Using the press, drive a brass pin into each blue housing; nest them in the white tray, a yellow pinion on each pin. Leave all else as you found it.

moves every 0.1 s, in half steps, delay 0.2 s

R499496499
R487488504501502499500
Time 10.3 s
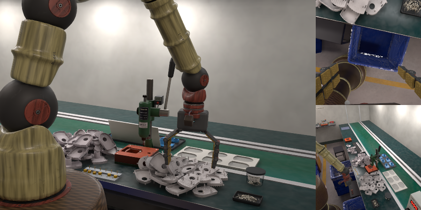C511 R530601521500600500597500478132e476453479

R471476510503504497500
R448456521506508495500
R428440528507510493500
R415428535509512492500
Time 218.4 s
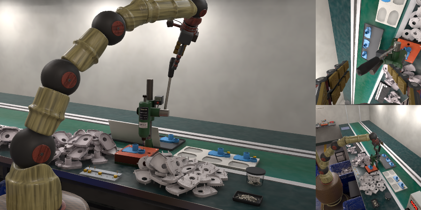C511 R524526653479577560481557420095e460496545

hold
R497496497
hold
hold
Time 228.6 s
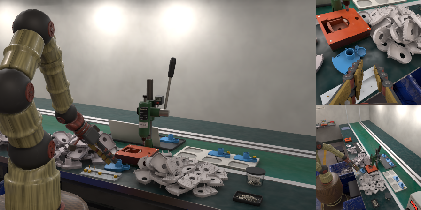C511 R457628600560577523557480420019e411496516

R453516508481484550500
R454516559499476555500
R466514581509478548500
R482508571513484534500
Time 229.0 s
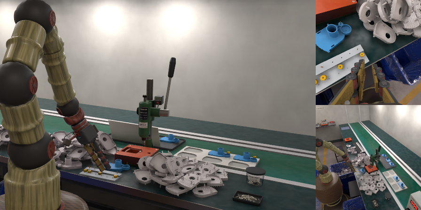C511 R450631593540591509564479426018e413489521

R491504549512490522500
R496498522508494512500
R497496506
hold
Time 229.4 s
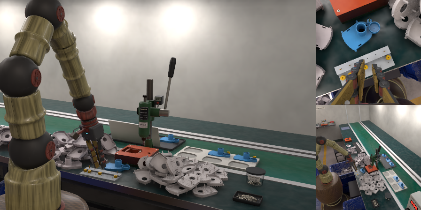C511 R446633607519596519573499432018e416487527

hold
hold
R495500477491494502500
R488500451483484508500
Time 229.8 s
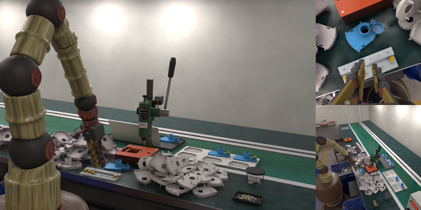C511 R446633607518596520574500433018e416487527

R479498421471472516500
R475494408467460523500
R477484431466452531500
R484470471473448539500
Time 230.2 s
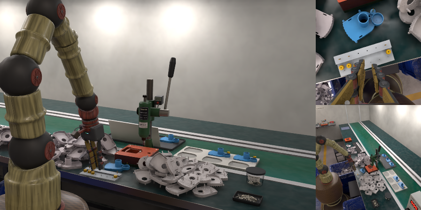C511 R442633594507600505585497447018e417485526

R497454530483446540500
R506450568496448539500
R508458585512446530500
R504476578527444521500
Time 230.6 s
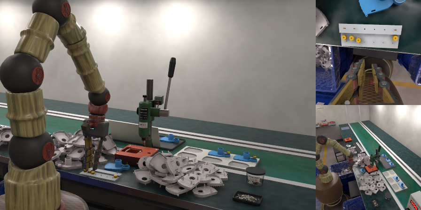C511 R441625596482598491597516481018e423485534

R497502552541446506500
R492524527550452495500
R486538505552460485500
R487540495549468479500
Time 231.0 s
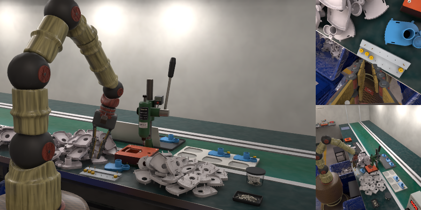C511 R440625608476597506595522522018e425486535

R492532491538478482500
R498520491525486485500
R502510496
hold
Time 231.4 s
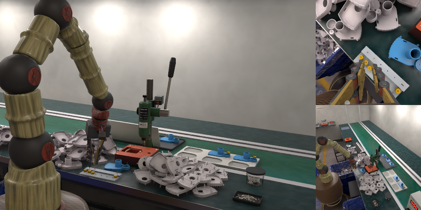C511 R438632608485595527591503540018e421487526

hold
R500496497
hold
hold
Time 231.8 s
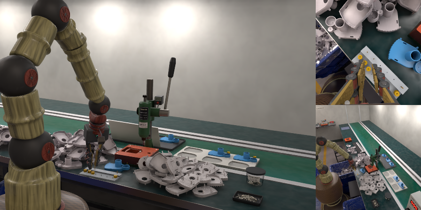C511 R438633608486595529591500542018e420488526

hold
R499498499503498500500
hold
R499498499500500500500
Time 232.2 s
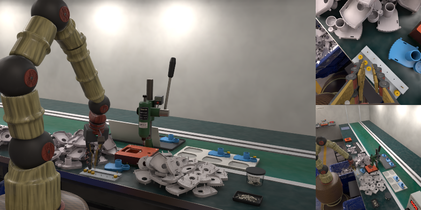C511 R438633607486595529591500542018e420488526

R500496497
hold
hold
R500506497501492501500
